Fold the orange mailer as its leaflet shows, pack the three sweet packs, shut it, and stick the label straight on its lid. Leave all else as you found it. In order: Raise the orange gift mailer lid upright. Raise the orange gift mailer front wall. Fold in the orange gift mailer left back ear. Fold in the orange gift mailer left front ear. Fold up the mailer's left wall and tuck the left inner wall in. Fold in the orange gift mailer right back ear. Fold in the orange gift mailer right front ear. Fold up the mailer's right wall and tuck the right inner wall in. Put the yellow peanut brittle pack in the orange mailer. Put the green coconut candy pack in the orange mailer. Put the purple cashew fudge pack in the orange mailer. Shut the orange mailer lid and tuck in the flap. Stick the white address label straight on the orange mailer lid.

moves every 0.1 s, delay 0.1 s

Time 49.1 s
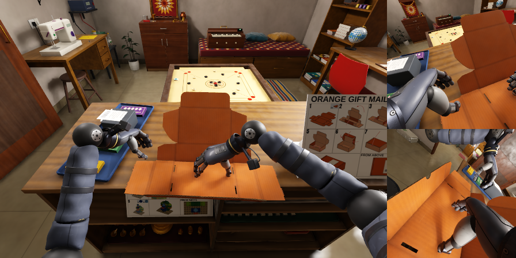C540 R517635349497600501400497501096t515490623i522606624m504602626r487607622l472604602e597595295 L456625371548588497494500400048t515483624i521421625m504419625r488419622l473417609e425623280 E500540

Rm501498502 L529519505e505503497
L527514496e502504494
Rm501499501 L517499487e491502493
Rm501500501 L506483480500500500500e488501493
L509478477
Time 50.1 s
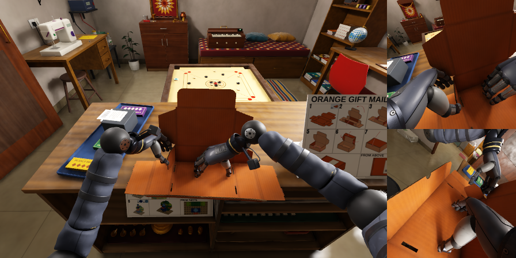C540 R517635350497600501400497501096t516491623i522606624m504603626r487607622l472604602e597595295 L479621360547588498496500400052t515487624i520419625m503420625r488419622l473417609e426625279 E500540

Rm501504501 L503502502
Rt499502501m501504501 L477499500
Rm501504500 L463499500
Rm501505500 L461499498
L462493487i499499500
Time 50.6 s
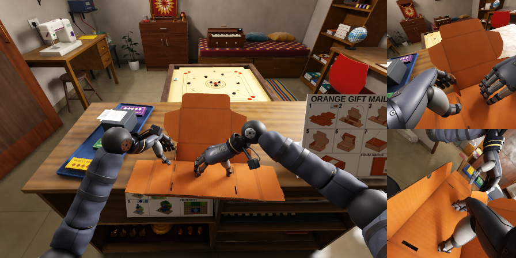C540 R517635350497600501400497501096t515491623i522606624m504604626r487607622l472604602e597595296 L473620360547588498495501400052t515487624i522420625m504420625r488419622l473417609e418624277 E500540

Rm502506500 L465486473
Rt499501500m502507500 L475487460
L485493452
Rm501508500 L494503450
L501512452
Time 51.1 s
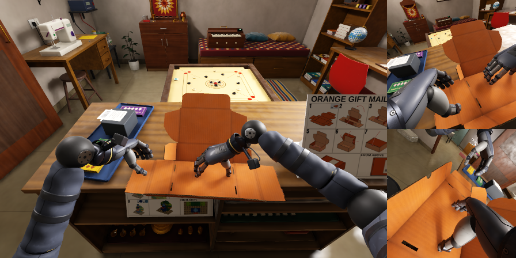C540 R517635350498600501400498502096t516492623i522606624m504604625r487607622l472604602e597595296 L459615337547588499495501400052t515487624i521420625m504420625r488419622l473417609e407626260 E500540

L509521464
Rm501508500 L515527479
L517527496
L516522511
Rt501500500m501503500 L510507524
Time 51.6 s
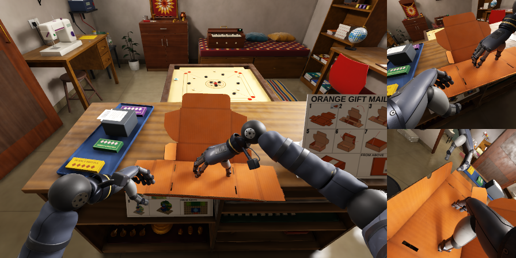C540 R517635349498600501400498501096t515492623i522606624m504610625r487607622l472604602e596595296 L466626327547588498495501400052t515487624i521420625m504420625r488419622l473417609e410631247 E500540

Rm501501500 L506493532
Rm501499501 L512488532e516497537
Rm500497501 L519489527
Rm500496502 L515493517t502498500
Rm500495502 Lt503497500
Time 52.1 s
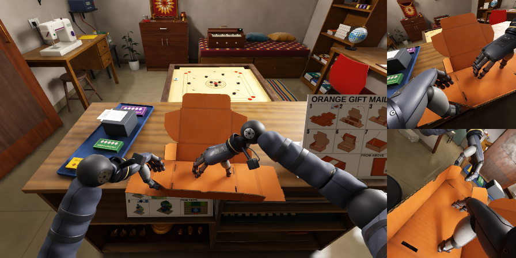C540 R517635349499600501400499501096t515491623i522606624m505612624r487607622l472604602e596595296 L473623341547588497494500400054t513489624i521420625m504420625r488419622l473417609e417630263 E500540

Rm500494502
Rm500493502 L500500501t503496500
Rm500492502 Lt503496500
Rm500491502 Lt504496500
Rm500490502 L511500503
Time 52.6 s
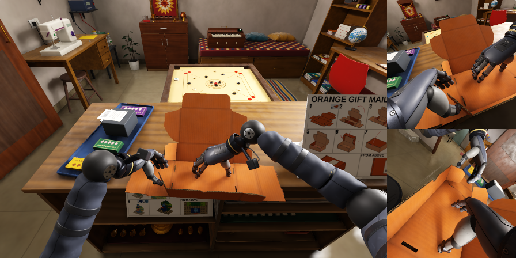C540 R517635349498600501400498501096t515490623i522606624m504611624r487607622l472604602e596595296 L473622341547588498494501400053t514488624i521420625m504420625r488419622l473417609e417630263 E500540

Rt501502500m500489502 L527499505
Rm500489503 L534500501
Rm500488503 L531503495
Rt501503501m500487503 L511502497
Rt501504501m500486503 L486500505t502501500
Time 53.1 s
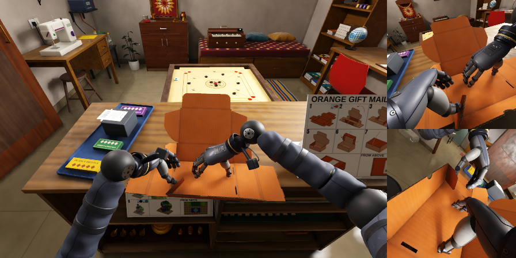C540 R517635349498600501400498500096t515489622i522606624m504611624r487607622l472604602e596595296 L485622341547588498494500400049t517484624i521420625m504420625r488419622l473417609e425631266 E500540

Rm500485503 L469500506t501502500
Rt502504501m500485503 L464501501501501499500t500503500i500499500m500499500
Rm500484503 L464501496503503495500t498506500i500496500m500496500r500496500l500496500
Rm500483503 L465501494506505490500t498503500i500499500m500499500r500499500l500499500
R503501499 L467500494508507487500t498508500i500493500m500493500r500493500l500494499
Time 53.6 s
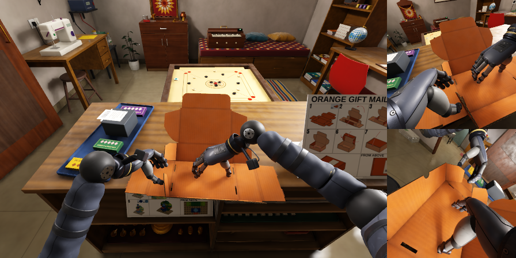C540 R517635349498600501400498500096t515489622i522606624m504610624r487607622l472604602e596595296 L469622341552586499491504400056t516488624i521417625m504417625r488417622l473414609e412630256 E500540

R503484499m500482503 L469499495509507487500t499502500i500499500m500499500r500499500l500497500
R502471499499504498500t500499500 L471499495510507487500t499509500i500492500m500491500r500492500l500495499e490500469
R498466496498509499500t499496500m500506499 L473498494511507487500t500502500i500499500m500498500r500499500l500499500
R496476493497514499500m500512498 L475499494512505487500t500509500i500491500m500491500r500491500l500493497
R495488493496517499500t499498500m500511498 L477501496514504488500t500502500i500498500m500498500r500498500l499497499
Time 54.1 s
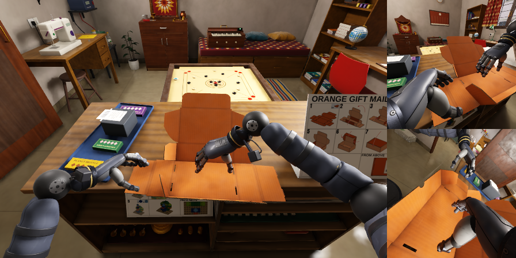C540 R517624347500600498400500510096t516489623i522606624m504598627r487607622l472604602e598590297 L453620337571570506482527405070t515496624i521411626m504410625r488411622l473410609e406629240 E500540

R495495493495518500500m500506499 L479502497514504489500t500509500i500491500m500491500r500490500l499493497
R495497493495518500500 L480502497514504489500t500504500i500495500m500497500r500497500l499496499
R495497492496518499500 L481503497515504489500t500509499i500494500m500490500r500491500l500493496
R495496492496518499500 L482505496515503489500t500503500i500496500m500497500r500497500l500496498
R495496492495518500500 L485511495514503489500t500507499i500493499m500492500r500492500l500493497
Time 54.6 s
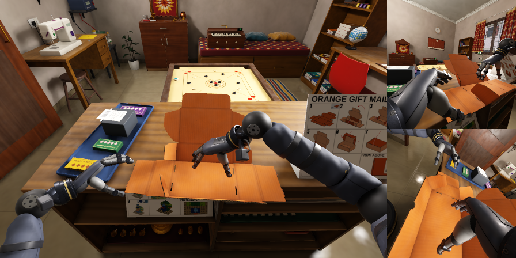C540 R514621343499599490409503542096t515488623i522606624m504606625r487607622l472604602e600590295 L442621336585549517485555418093t515507624i521400626m504399626r488399622l472401605e413633235 E500540

R495496492495518500500 L489518494514502489500
R495496492496517500500 L493523494514501490500
R495496492496517500500 L497526493513501491500
R495497492495518500500 L500520495509500494500e510503503
R495497492495518500500
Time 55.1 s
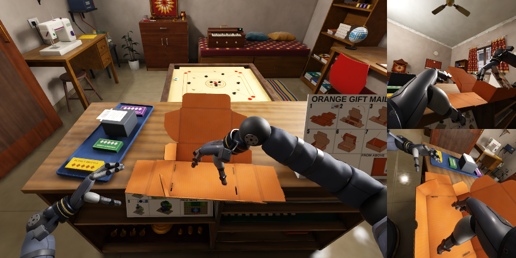C540 R511618338494598482431509572096t515488623i522606624m504606625r487607622l472604602e600591295 L438631333593525525497576435096t515512623i521396625m504394626r488393622l473398603e423636236 E500540

R495497491496518499500e497499503
R495498490496518499500 L500500500
R495499490495518500500
R495500490495518500500
R495499490496517499500
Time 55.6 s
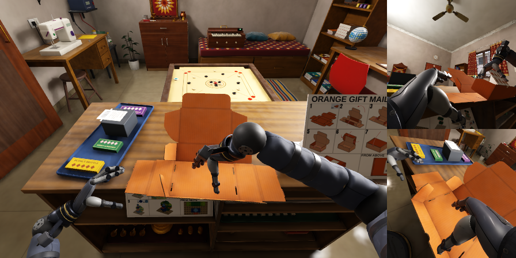C540 R508617333488597477457515589096t515488623i522606624m504606625r487607622l472604602e597592296 L438632333593525525497576436096t515512623i521396625m504394626r488393622l473398603e423636236 E500540

R495499490496517499500
R495499490495518500500
R496500490495518500500
R496501490496518499500
R495503490496517499500
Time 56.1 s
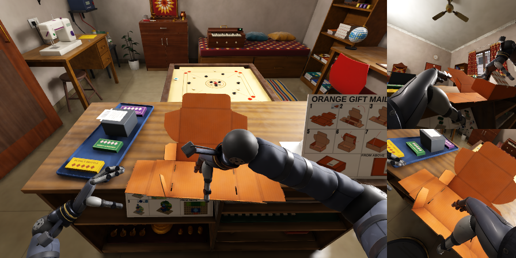C540 R505617327479595475492524597096t515488623i522606624m504606625r487607622l472604602e591595298 L438632333593526525497576435096t515512623i521396625m504394626r488393622l473398603e422636236 E500540

R496514494496513500500
R498527499498508500500
R500530502
R500525503
R500520503e503504495
